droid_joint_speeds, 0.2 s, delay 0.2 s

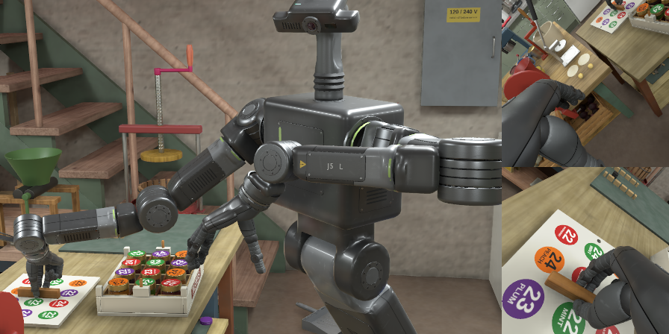R joints 46 20 9 38 -30 -94 111, 487 -556 30, 9 -8 -99, -65 -76 0, 11, tips 15 34 124, 23 60 125, 6 60 125, -10 40 63, -21 39 57. L joints 109 65 -104 133 89 -51 15, 348 148 291, 0 0 -100, -57 82 0, 96, tips 15 12 123, 21 -106 124, 4 -106 125, -13 -107 122, -28 -104 102. Torso joints 374. Base. Camera 958 1129 740, -54 -81 -23, -83 56 -2

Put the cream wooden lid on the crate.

[-0.02, 0.07, -0.02, 0.61, 0.00, -0.44, -0.44, 1.00, 0.000, 0.000, 0.000, 0.001, -0.009, 0.002, 0.002, -0.006, -0.002, 0.001, -0.001, -0.011, -0.003, -0.004, -0.007, 0.00, 0.00, 0.00, 0.00, 0.00, 0.00, 0.00, 0.00, 0.000, 0.000, 0.000, 0.000, 0.000, 0.000, 0.000, 0.000, 0.000, 0.000, 0.000, 0.000, 0.000, 0.000, 0.000, 0.000, 0.000, 0.000, 0.00]
